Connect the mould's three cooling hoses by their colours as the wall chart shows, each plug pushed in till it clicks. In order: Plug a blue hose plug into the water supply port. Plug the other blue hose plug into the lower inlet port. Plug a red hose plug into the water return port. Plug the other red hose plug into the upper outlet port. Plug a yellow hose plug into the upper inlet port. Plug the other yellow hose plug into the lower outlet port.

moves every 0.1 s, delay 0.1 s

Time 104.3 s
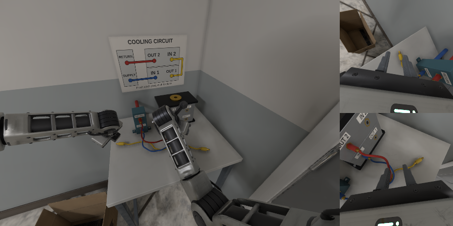C536 R517608358541578547581492442034e526598276 L427610346458582539539478589034e402538277 E485536

R504505489504516506500e505503499 L481508483498486501500
R503505491504516507500e506502501 L481508484498485501500
R502506491504516507500e503501500 L482508485498485501500
R502506492504516506500e500500499 L483508486498485501500
R502506493503516506500e501500500 L483509487498485501500
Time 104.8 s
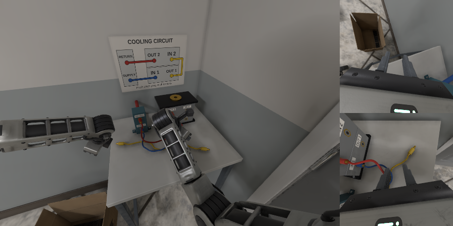C536 R519611352545580540559507420034e528599275 L417614337448582523513482597034e401540276 E485536

R501507494503516507500e500500501 L484509488498486501500
R500508495504516507500e499500499 L485510489498486501500
R499509495504516506500e500500500 L486510490498485500500
R499508496503514506500e501500501 L488509492498486501500
R500507497503512505500e499500500 L491509495498489501500
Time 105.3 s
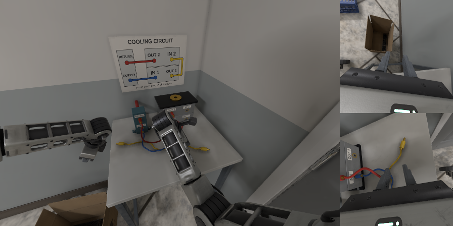C536 R519615349546583532531519407034e528599275 L408619330443582504486485598034e401544276 E485536

R500506498502509504500e498499499 L494507497499492500500
R499505499501506502500e500499500 L496504498500495500500
R499502500501503501500e502500502 L498502499500497500500
L499501500
R500500500
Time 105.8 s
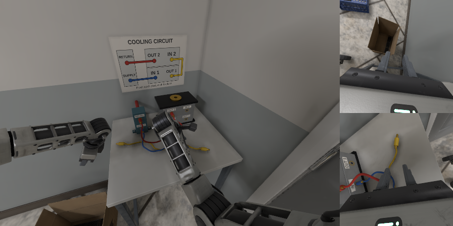C536 R519617348545585529518523404034e528599275 L406622329443582496475487596034e402546276 E485536

hold
hold
hold
Re509500507
Re516500511
hold
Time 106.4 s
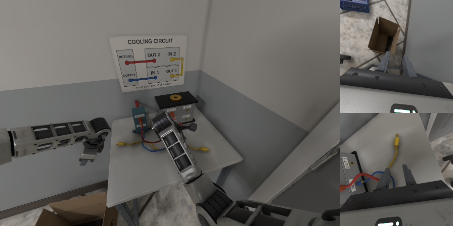C536 R519617348545584529518523404034e532599278 L406622329443582496474487596034e402546276 E485536

hold
hold
B501500496
B506500483
B512500465
R501501501 L501501502 B517499451
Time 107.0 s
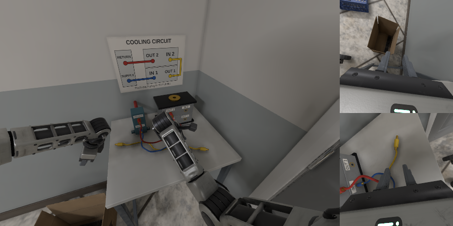C536 R519617348545584529518523404034e533599279 L406622329443582496474487596034e403546279 E485536

R502501501 B520499443
R502500500500501500500 B520499443
R500500500 B517499451
B511499466
L500499499 B505500485
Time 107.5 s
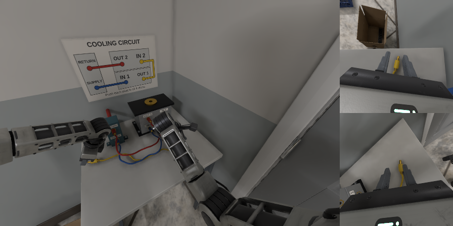C536 R519617348545585528517523404034e532599278 L406622329443582496474487596034e403546276 E485536

R498499499 L499499498
hold
R500500500
hold
hold
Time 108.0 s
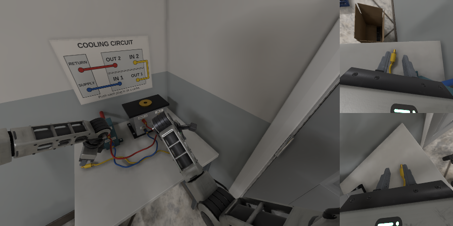C536 R519617348545585529517523404034e532599278 L406622329443582496474487596034e402546276 E485536

hold
R496505498497503498500e489496500 L500505500
R493511497494506497500e480492500 L500511500
R492517497494506497500 L500515500
R494522499495505498500 L500516499
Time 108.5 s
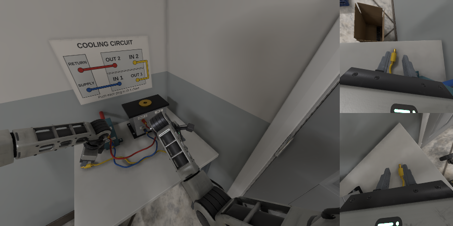C536 R517621347549585521512517402034e526597278 L406625329443582496474487596034e403548276 E485536

R497524502 L501517500501499500500
R499524503 L500516502
R500521502 L499513501
R500516502 L500510501
R500510501 L501507501
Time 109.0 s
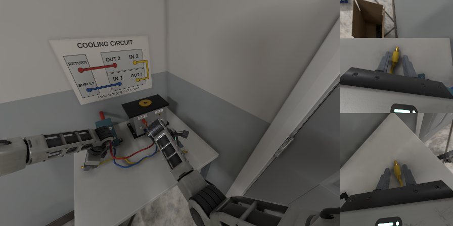C536 R516633348551584516509514401034e525596278 L405634329443582496473486595034e406553277 E485536

R499505501 L500503501
R499502500
hold
L500501500
hold
R500501500500500500466 L500501500500500500466
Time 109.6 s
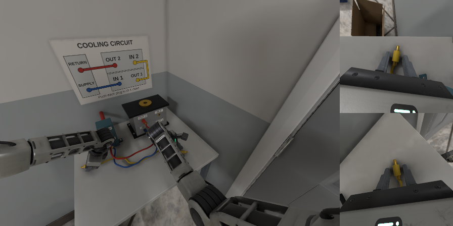C536 R516635348551584517509514401034e525596278 L405635330443582496474486595034e406554277 E485536

hold
hold
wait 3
R501499500500499500500 L500500499
R506496497499496499500e509506496 L504497494500502500500
R511492493499492498500e514510492 L509493486501504500500
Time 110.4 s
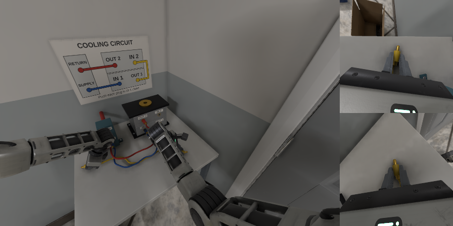C536 R516635348551584517511514402016e526598277 L406635329443582496474486596016e406553277 E485536

R513491492498487496500e517512489 L515490479502507500500
R513492494498484495500e517511489 L520491473502509499500
R511495497498483495500e514509489 L522494471502511498500
R510496500497482495500e513508489 L522496471503512499500
R509497500497482495500e511507490 L522498471503512499500
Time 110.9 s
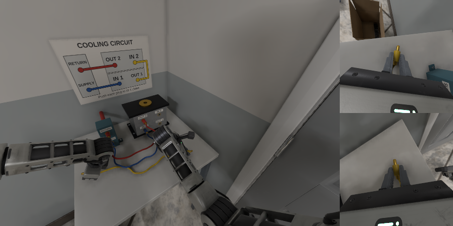C536 R523631345551581528538508408016e535603271 L416631316445583510490482598016e397549271 E485536

R507498500498482495500e512507490 L522498473503513498500e489507488
R506498501498483495500e512506490 L521498474503513498500e490510488
R505498501498483495500e509505489 L521499474503513499500
R504498501497482495500e508505488 L522499475503513499500
R504498501497482495500e509505489 L522499476503513498500e496514491
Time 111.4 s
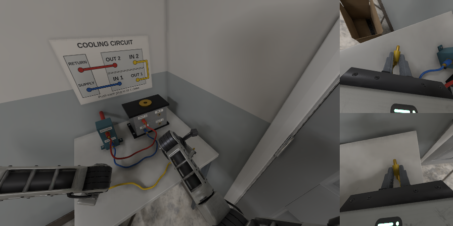C536 R526630346546578541567499426016e541606265 L428629301451583528514476596016e393552267 E485536

R503498501498483495500e508504489 L522495481503513498500e497514492
R502498501498483495500e507503489 L523490486504513499500e502505500
R501498502498482495500e506503490 L524484494504513499500e505497506
R499498502498482495500 L525479501503512499500e506493510
R497497502498483495500 L524475507503512498500e507489510
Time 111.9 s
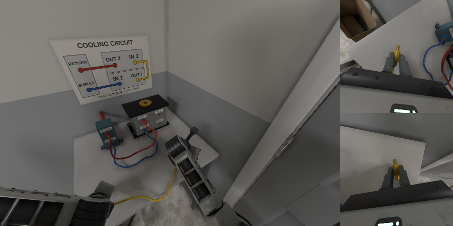C536 R527628346538576552588489453016e545608260 L441624294463581545536468588016e394554267 E485536

R496497502497483495500e505501495 L523471513503511499500e506485511
R495495503497482495500e499501494 L521470518503510499500e506482510
R493494504497482496500 L519471521502510499500e504480509
R491494506498482495500e504500502 L516473525503511498500e501480504
R489494507498482495500e495500501 L512475528503511498500e497480501
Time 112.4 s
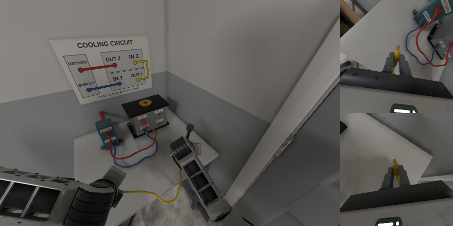C536 R524626348526576559597478486016e548609259 L453608303475580555553463577016e397544272 E485536

R486494510498483496500e487499501 L507478532503511499500e495481497
R484494515498483495500e487497507 L504480534503511499500e493483495
R479495520497482495500e487494516 L501483536503510498500e492486493
R476497526497482495500e486492522 L498487537503510498500e492489492
R471499532498483496500e480489525 L497489538503510499500e493492494
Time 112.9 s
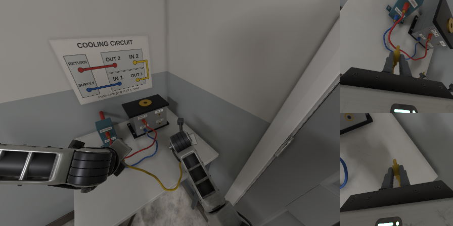C536 R515623356512578562593469520016e540606265 L455597321489577563566458563016e393535269 E485536

R468502536498483496500e477485528 L496492538503510499500e496495495
R466506539498485496500 L494498538503509499500e497499497
R468509540499488497500 L493502537502507499500
R473508536500492498500 L492503532501505499500
R480505529500495499500 L493502525501504499500e503499503
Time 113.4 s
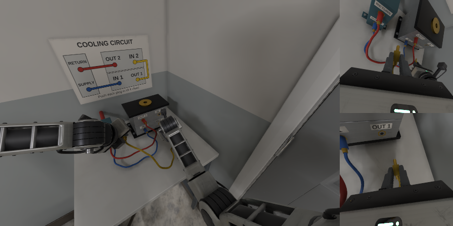C536 R498625377502579561582464545016e530596283 L452595342501574567574455550016e393534269 E485536

R486503520500496500500e487481516 L494502516
R490502513e488488509 L496502510501501500500
R495502507500499500500e493494506 L498502505
R498500503 L499500502
L500500500
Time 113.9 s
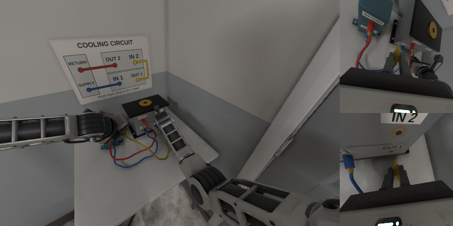C536 R492627386499580561579463549016e526590289 L450596349503573568575453547016e393535269 E485536

hold
hold
R497500502
R495500505
R493499506
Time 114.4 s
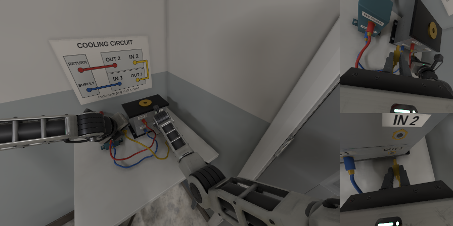C536 R491627386499579561579463549016e525589289 L450596349503573568575454547016e393535270 E485536

R494499506
R495500506
R495500507
R494500508
R494499509
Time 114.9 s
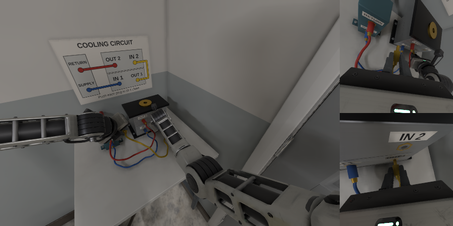C536 R487627390499580561579464549016e523584294 L450596349503573568575454547016e393535270 E485536

R493500513
R491500516
R492500513
R495499508
R499499502e499509493 L499502502499501499500
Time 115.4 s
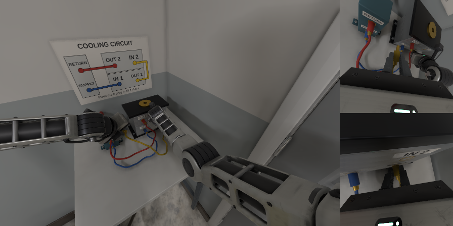C536 R485628394501581559579463549016e520577299 L450596349503573568575453547016e393535270 E485536

R502499496e500517486
R503499495e501513489 L499499501500500500500
Re501506495
hold
hold
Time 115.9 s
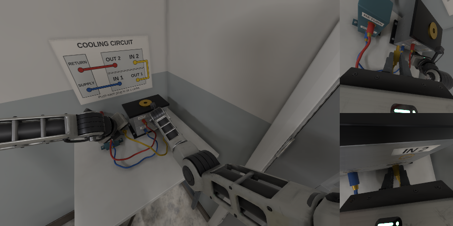C536 R486628392499579561579464549016e521581295 L450596349503574568575453547016e393535269 E485536

hold
L501499498
Re506504501
R502499495499500499517e510505503
R502499497e506502502 L501499499
R499500501e499497502 L502499501
R499497501500503500500 L505500504501500499500
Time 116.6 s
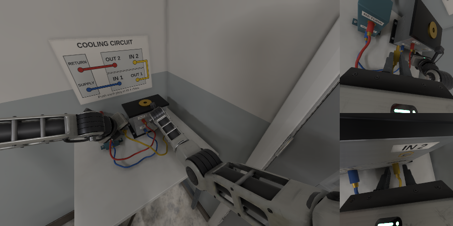C536 R486627392499580560579463549033e523581297 L450596349503573568575453547016e394534270 E485536

R501488495500507501500 L510501505501500497500
R509479487501511504500 L517500508502500496500
R519474481501514507500 L524499513503500495500
R531476477501515510500 L535499519505500494500e521510517
R540479476502513512500 L545500526506500491500e529513521
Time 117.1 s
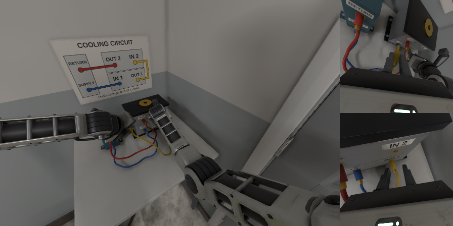C536 R492617386503579561589470534033e524589288 L459596354508570571572447545016e400538275 E485536

R545484476503512513500 L551502530506500490500e534518521
R546486477503513512500 L552504531507500490500e540521521
R545488478504514511500 L549510533507500491500e544524518
R543490479504515510500e518516478 L543518535505500492500e547525514
R537493482504515509500e520513484 L530523533503500495500e544522509
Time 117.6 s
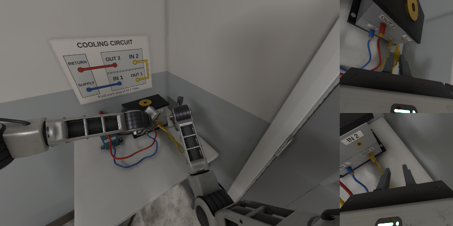C536 R516609373501575566599491509033e532601274 L486600371519560578561431538016e423550286 E485536

R530495486503513506500e517510488 L514525531e537517505
R521496490502509504500e512506491 L501519525e527511503
R514497494502506503500e506504494 L495510519e517504502
R508499496501504502500 L495503512
L497500506
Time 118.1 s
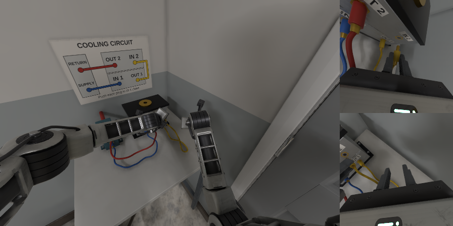C536 R528606367506572569600501490033e538605269 L491609385521558579559428537016e437555288 E485536

R501500500
R500500500
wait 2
L499500501
L497501503
L495502506
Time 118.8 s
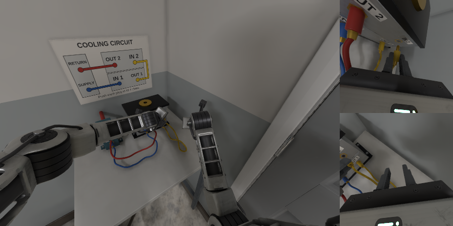C536 R529606366506572569599501490033e538605269 L490609386521558579559428537016e437555288 E485536

L495502507
L496500507
L496500508
L494500509
L491501513
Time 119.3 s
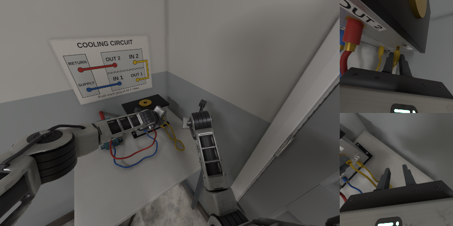C536 R529606367506572569599501490033e537605269 L488609390521558579559428537016e441555289 E485536

L489501516
L490500513501499500500
L491499512
L495499505
L498499499
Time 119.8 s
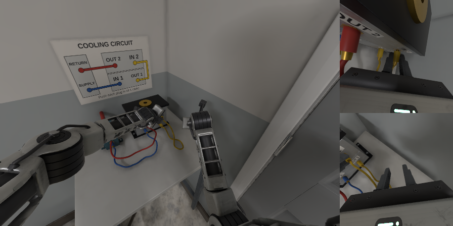C536 R529606367506572569599501490033e537605269 L487610392523559578559428537016e442555289 E485536

L499499498
hold
hold
hold
L497500503
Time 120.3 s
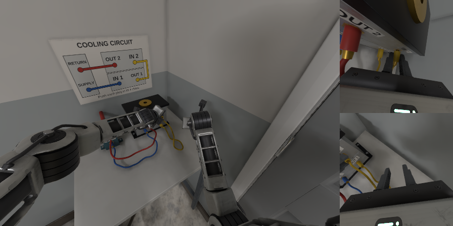C536 R529606366506573569599501490033e537605268 L487610391522557579559428536016e441555288 E485536

L495501507
L492501511
L490501514
hold
L490500512
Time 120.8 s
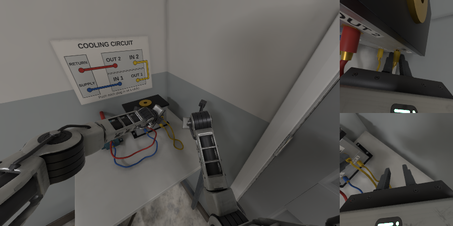C536 R529606367506572569599501490033e537605270 L487610393523559578559428537017e444555290 E485536

L494500505e498494501
L498500499
L499500498
hold
hold
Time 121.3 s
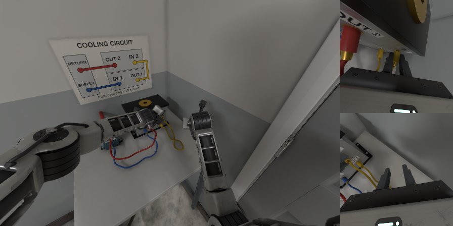C536 R529607366506573569599501490033e538605268 L487610391522557579559428536016e442554289 E485536

hold
L497501503
L494501508
L492501511
L490501514
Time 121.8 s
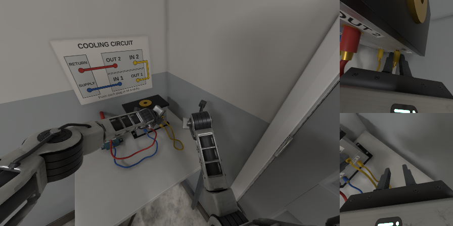C536 R529606367506572569599501490033e537605269 L487610393522558578559428536016e445555290 E485536

L489500514
L490500512
L494500506
L498500499
L499500498
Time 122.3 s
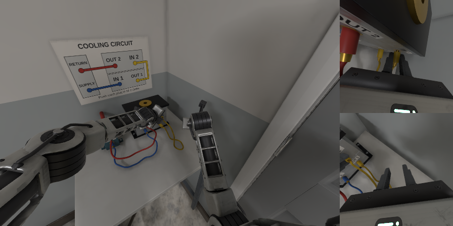C536 R529607366506572569599501490033e537605269 L487610392523558578559428537016e442553289 E485536

Le501497501
L500500499
hold
L499500499
L497501503
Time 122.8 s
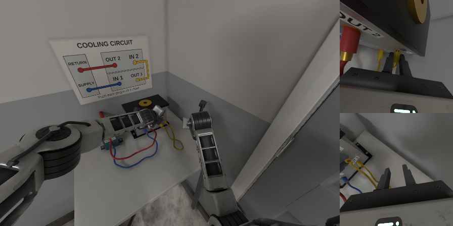C536 R529607366506573569599501490033e538605268 L487610392522557579559428536016e443553289 E485536

L494501508
L491501512
L489501515
hold
L490500512
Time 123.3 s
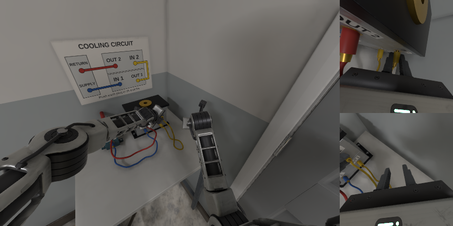C536 R529606367506572569599501490033e537605270 L487611394523559577559428537017e447554290 E485536

L494500505
L498500498
L500500497
L500500497
hold
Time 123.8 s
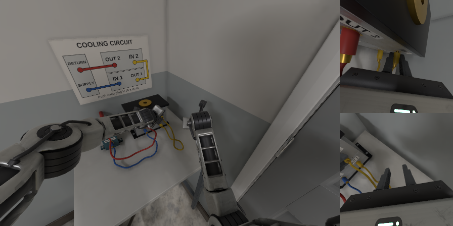C536 R529607366506573569599501490033e538605268 L487610392522557579559428536016e443552289 E485536

hold
L499500499500499500510
L499501500
L499500502
hold
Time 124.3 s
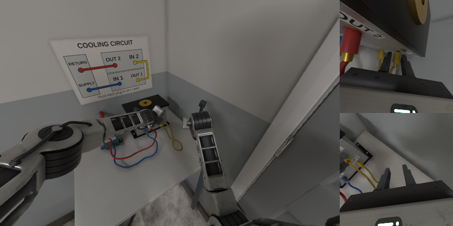C536 R529607367506572569599501490033e538605269 L486610392521557579559428536026e444553289 E485536

L501500499
L502500497
hold
hold
hold
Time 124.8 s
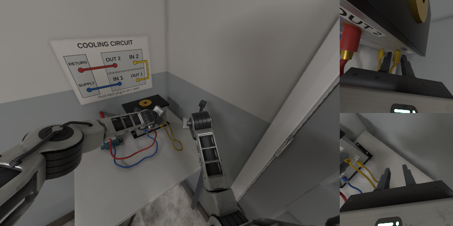C536 R529607366506572569599501490033e538605269 L487611392521557579559428536026e444552289 E485536

hold
L500500500500500500473
hold
hold
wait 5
L498501502
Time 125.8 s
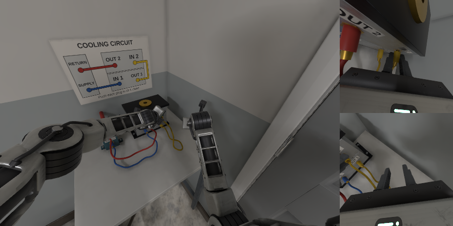C536 R529607366506572569599501490033e538605269 L487610392521557579559428536016e444552289 E485536

L496501505
L493501510
L491501514
L490501513
L491500511501499501500
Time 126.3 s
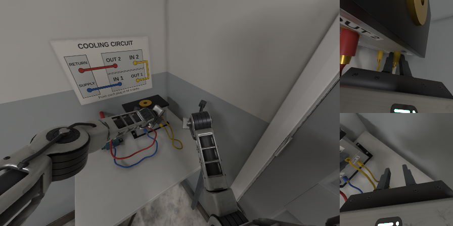C536 R529606367506572569599501490033e537605270 L487611394523558578559428537016e448554290 E485536

L494500507
L498501499
L501500494e485495501
L502500494
hold
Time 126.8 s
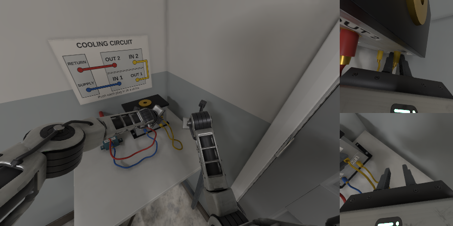C536 R529607366506573568599501490033e538605268 L487610392522557579559428536016e444552289 E485536

hold
hold
L501500497499499500517
L499499499
L495493497500496500500
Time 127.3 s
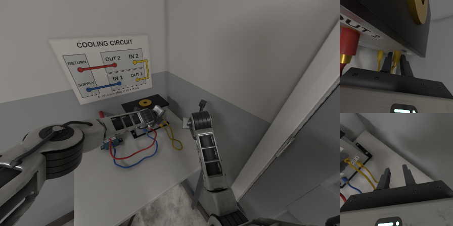C536 R529606367506572569599501490033e538605269 L487611392521557579559428536033e444552289 E485536

L493489490500492500500
L492482482500489500500
L492478476500488500500
L494476474500488500500e480481500
L496476473500488500500e486481500
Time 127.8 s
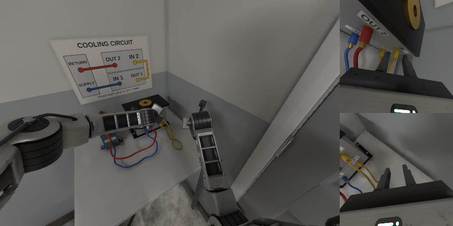C536 R529606367506572569599501490033e538605269 L483602383507557582552428546033e432544289 E485536

L498477472500488500500e491483500
L499478473499489500500
L499482477499491500500
L500486481499493500500
L500491487499495500500
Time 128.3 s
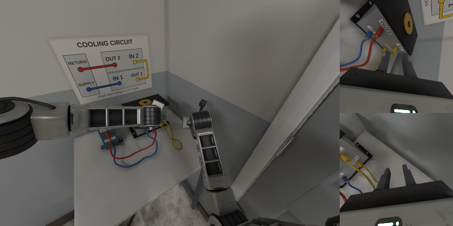C536 R529606367506572569599501490033e537605269 L482589369492557582542428555033e427536289 E485536

L501496493
L501498497500499500500
hold
L500500500
hold
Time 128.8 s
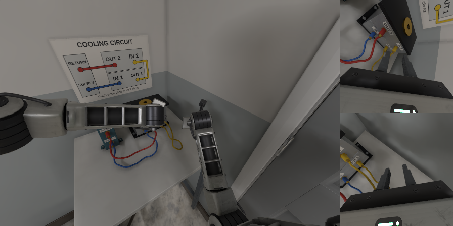C536 R529606366506572569599501490033e537605269 L482587367489557581540428556033e427535289 E485536

hold
hold
hold
hold
hold
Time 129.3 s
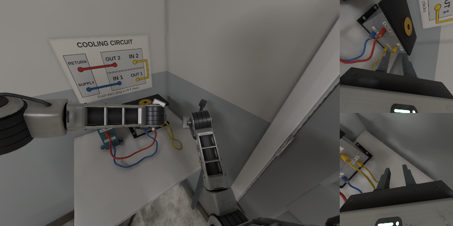C536 R529606366506572569599501490033e537605269 L482587367489557581540428556033e427535289 E485536

hold
hold
hold
hold
hold
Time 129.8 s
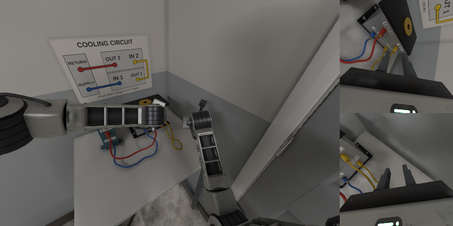C536 R529606366506572569599501490033e537605269 L482587367489557581540428557033e427535289 E485536

done
